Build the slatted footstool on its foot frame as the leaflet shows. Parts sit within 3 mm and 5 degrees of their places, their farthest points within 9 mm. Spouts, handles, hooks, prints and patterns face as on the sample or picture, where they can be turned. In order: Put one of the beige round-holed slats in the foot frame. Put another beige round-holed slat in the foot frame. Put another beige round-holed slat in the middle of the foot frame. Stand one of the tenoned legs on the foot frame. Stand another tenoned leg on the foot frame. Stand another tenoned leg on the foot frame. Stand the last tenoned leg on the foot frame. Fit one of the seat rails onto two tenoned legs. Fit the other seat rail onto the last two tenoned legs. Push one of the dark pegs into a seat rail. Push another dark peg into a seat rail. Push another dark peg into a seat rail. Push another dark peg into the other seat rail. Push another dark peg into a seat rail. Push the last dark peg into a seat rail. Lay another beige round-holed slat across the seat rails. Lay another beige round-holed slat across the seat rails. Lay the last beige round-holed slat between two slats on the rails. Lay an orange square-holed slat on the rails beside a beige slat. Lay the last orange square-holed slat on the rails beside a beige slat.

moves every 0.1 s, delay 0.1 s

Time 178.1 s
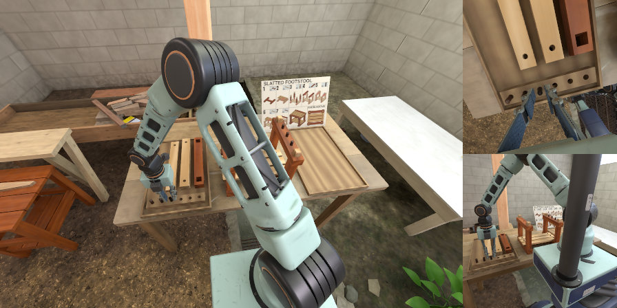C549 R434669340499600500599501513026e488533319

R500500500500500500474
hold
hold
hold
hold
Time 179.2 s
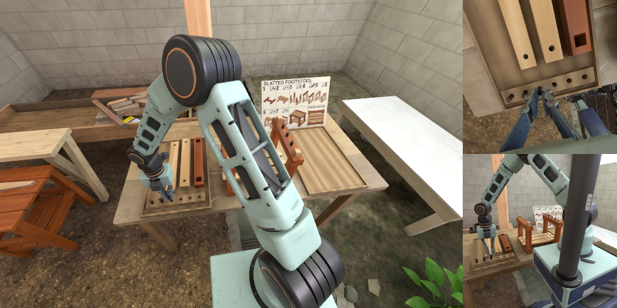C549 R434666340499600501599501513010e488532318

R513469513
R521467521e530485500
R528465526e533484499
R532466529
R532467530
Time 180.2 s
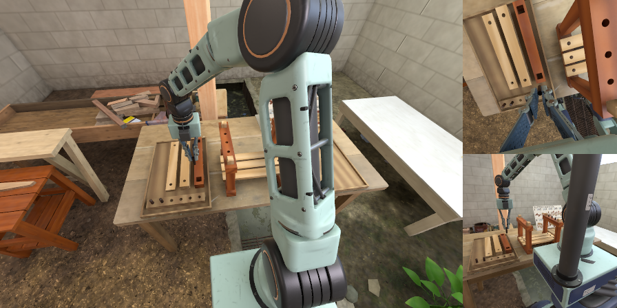C549 R463631367499600501599501513010e516517313

R533473532
R534474532
R534475532
R536477534
R535480533
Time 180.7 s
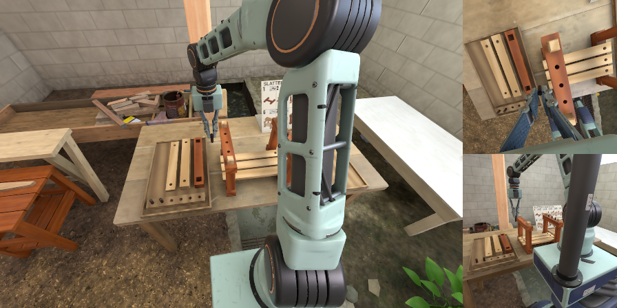C549 R482616384499600501599501513010e524516313

R528489527
R519499518
R509507509e506505507
R503509503
R500507500
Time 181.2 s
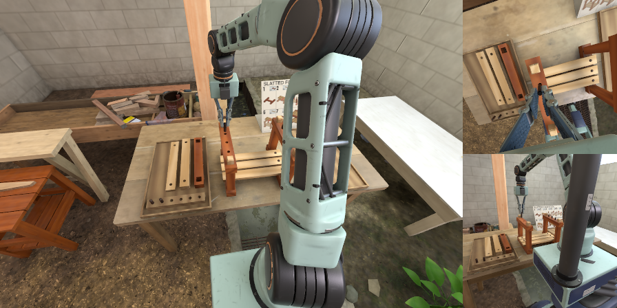C549 R493613395500600501599500513010e529519318

hold
hold
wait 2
R500504500
R500509500
R500512500
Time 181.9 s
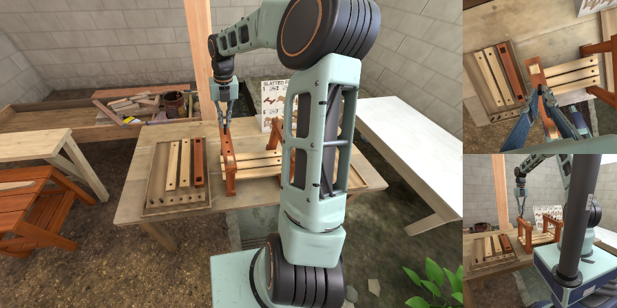C549 R493616395500600501599500513010e529519318

R500511500
hold
R500506500500499499500
hold
hold
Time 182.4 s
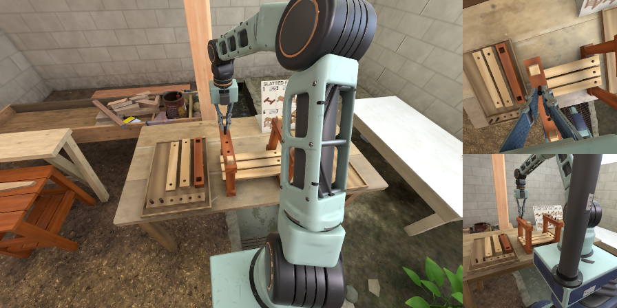C549 R493618395500600502599500513010e529520319

R500502500499500500510
R500500500
R500499500500500500500
R500496499
R500490500
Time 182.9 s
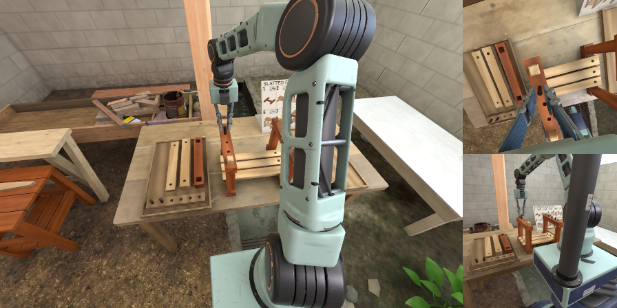C549 R493618395500600501599500513021e529520319

R500485500
R500488500
R500494500
hold
hold
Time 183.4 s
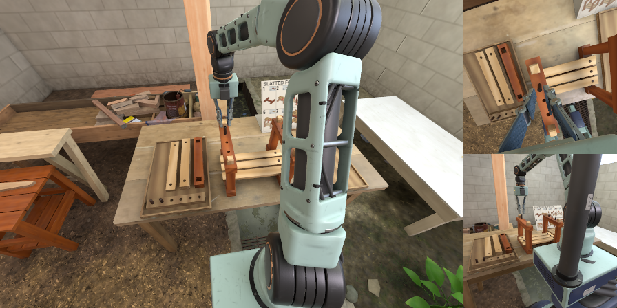C549 R493613395500600501599500513021e528519318

R500500500500500500479
hold
hold
hold
R500501500
R500506500
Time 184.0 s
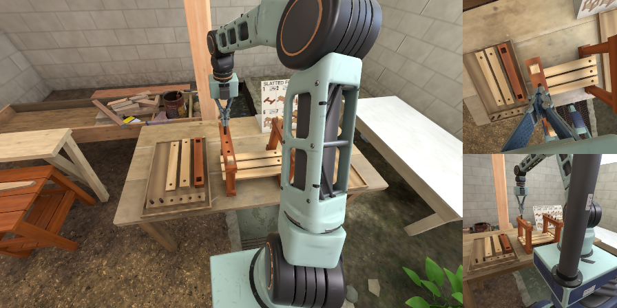C549 R493613395500600501599500513000e528519318

R500512499
R500516500
R500515500
R501520499
R501522499
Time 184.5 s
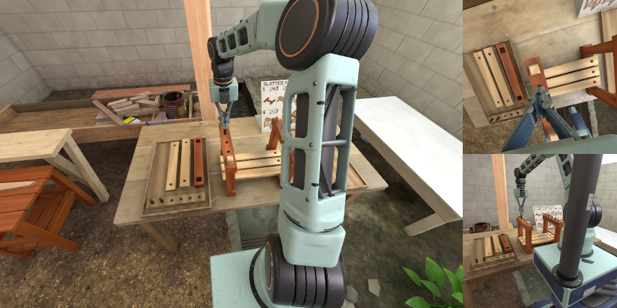C548 R493617395500600502599500513000e528520319

R501521499
R501518499
R501518499
hold
hold
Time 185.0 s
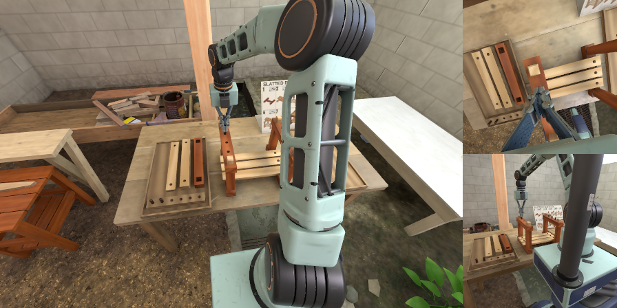C548 R493620395500600503599500513000e528520320

R501510500
R500501500
R498492499
R494485495
R483488486
R471498476500500500526
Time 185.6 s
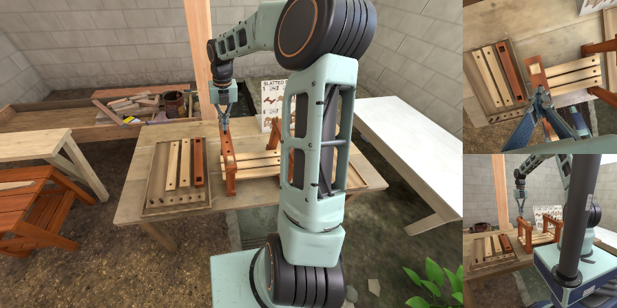C549 R492617393500600501599500513000e528519318

R464508471
R462515468
R462520468e488499497
R461522468
R462524469
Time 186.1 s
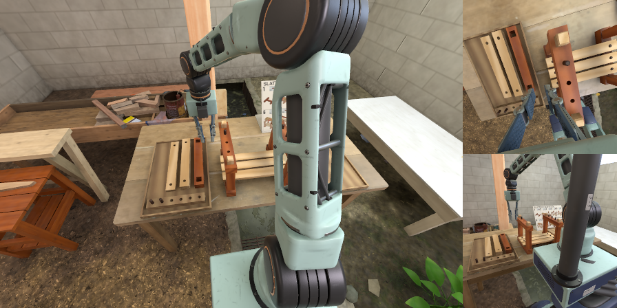C549 R473622378500600501599500513026e521516313

R462525469
R464525470
R464526469
R464526470
R464527471
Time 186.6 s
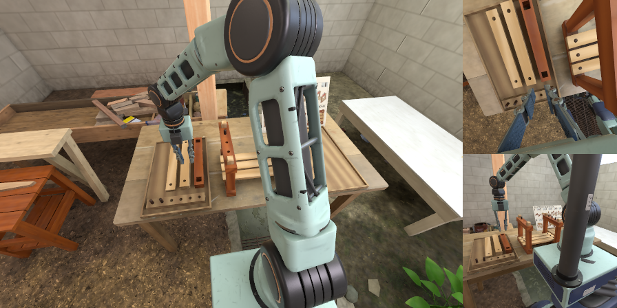C549 R453636361500600501599500514026e510519314

R465528471
R464528470
R465528472
R467528474
R474524479
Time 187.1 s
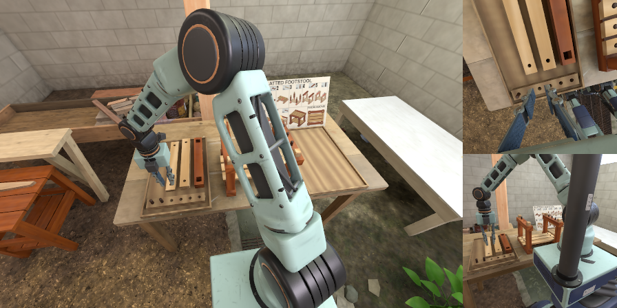C549 R433651345500600500599500513026e494526316

R481520484500500501500e484513503
R490515491
R497512497
R500506500
hold
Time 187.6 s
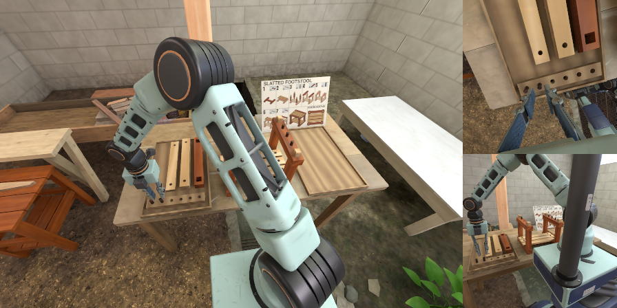C549 R424661338500600500599500513026e486532317

hold
hold
hold
R500506500
R499513501
R499517501500501500500
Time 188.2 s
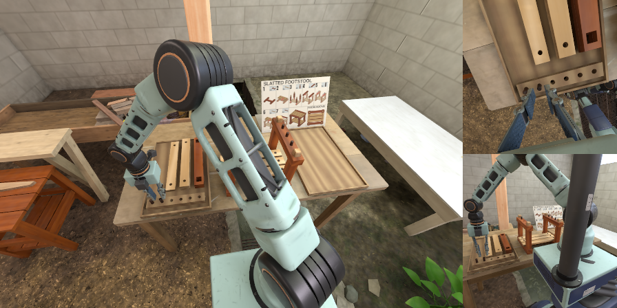C549 R424663338499600500599501513026e485533318

R500515500
R501511500
R500505500
hold
R500500500500500500474
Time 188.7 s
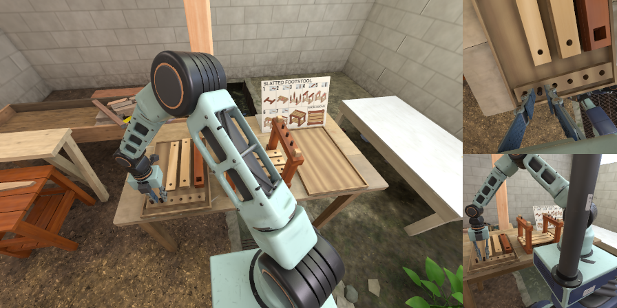C549 R424669338499600500599501512026e482537319

hold
hold
hold
hold
hold
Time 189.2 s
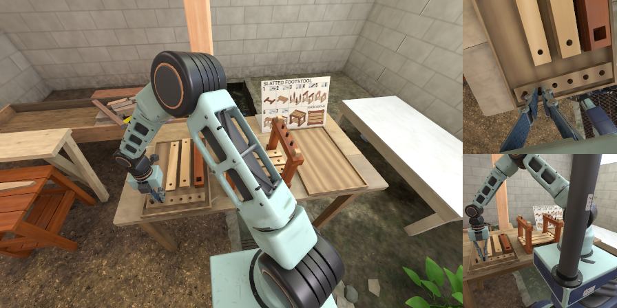C549 R424669339499600500599501512011e482537319

hold
hold
R500489499
R501477500
R508470505
R517469511
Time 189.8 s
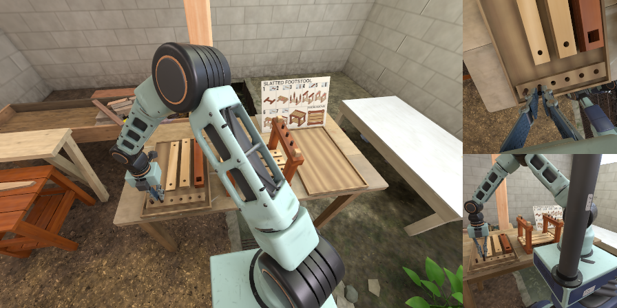C549 R424663339499600501599501513010e484534318

R527467517
R533466520499500500500
R537465524
R539467524
R539469523e532485493
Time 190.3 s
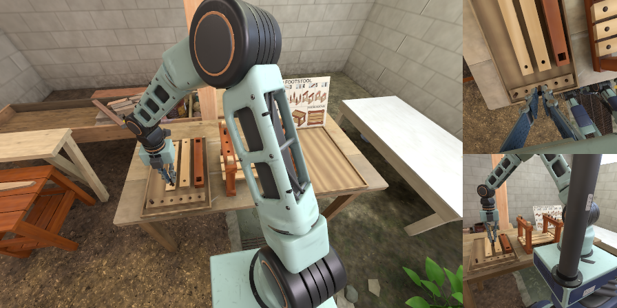C549 R441644349498600500599502513010e500522314

R539470524e530486492
R540470525500500499500e526488490
R541470525e524489489
R540472524
R540473526
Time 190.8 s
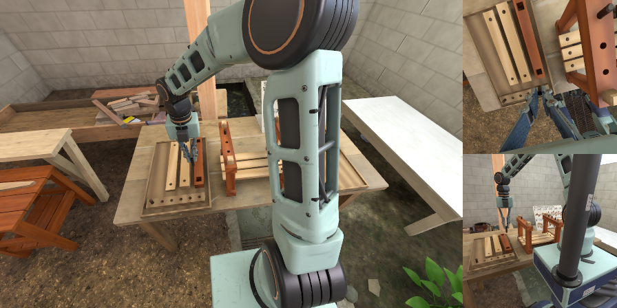C549 R463627362499600501599501513010e517514309

R541474526
R541475526
R542477526
R542480526
R533489521
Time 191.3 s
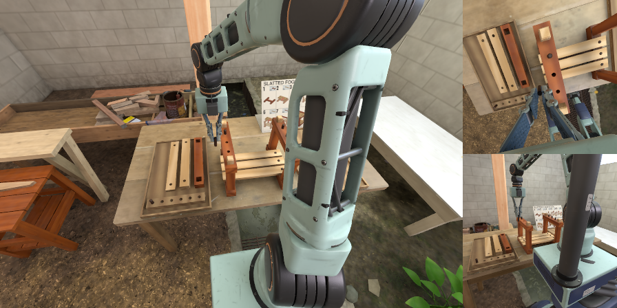C549 R486614376499600500599501513010e526511305

R524498515
R512506508
R504509503
R500507500
hold
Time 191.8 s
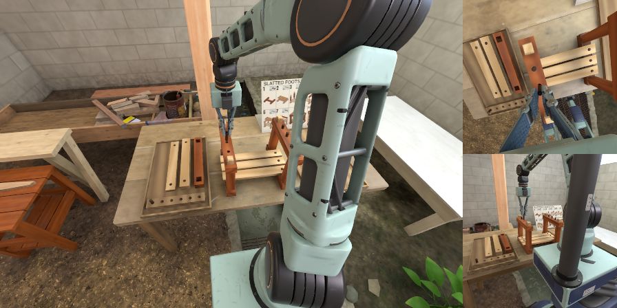C549 R495614382500600500599500513010e529512307

hold
hold
R500500500500499500500
hold
R500500500500500500500
hold
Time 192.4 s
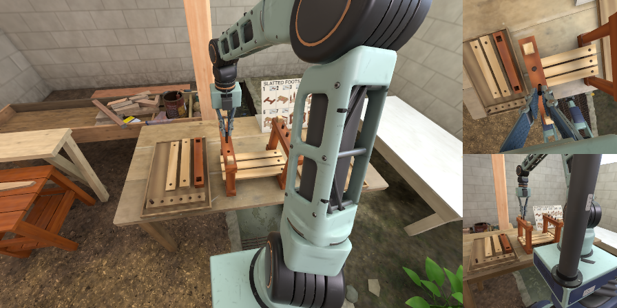C549 R495614381500600501599500513010e529512307

R500501500
R500505500
R500509500
R500511500
R500511500
R500508500
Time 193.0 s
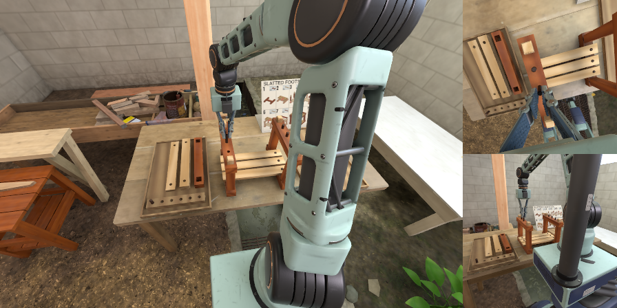C549 R495618382500600501599500513010e529513308

R500506500
hold
hold
R500503500500500499510
R500500500
R500498500500500500500
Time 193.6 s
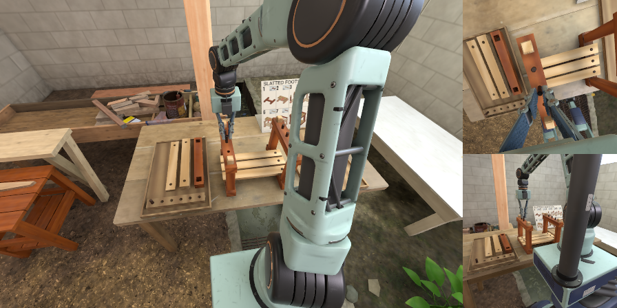C549 R495619381501600501599499513018e529513308

R500496500
R500491501
R500485501
R500487500
R500493499
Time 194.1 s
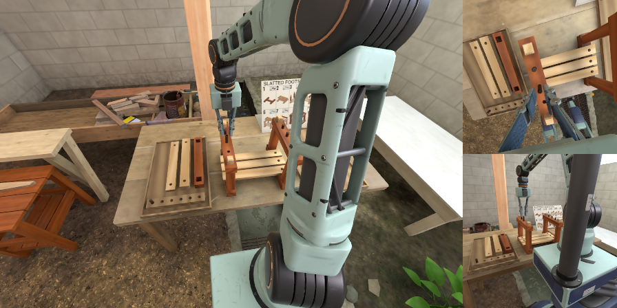C549 R495614382500600501599500513021e529512307

hold
hold
R500501500500500500479
hold
hold
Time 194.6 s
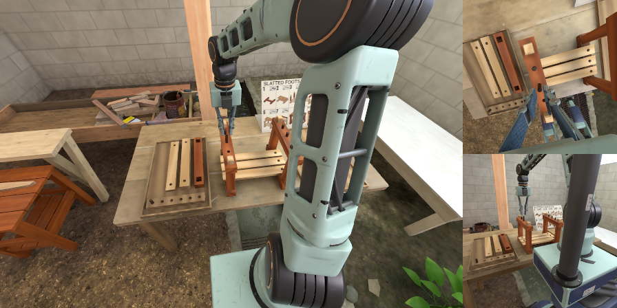C549 R495613381500600501599500513014e529512306

hold
R500501500
R500506500
R500512500
R500515500
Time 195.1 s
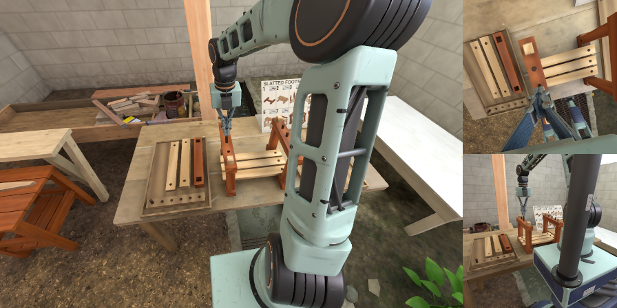C549 R495615382500600501599500513000e529512307

R500515500
R501520499e504504507
R501521499
R501520498
R501517498
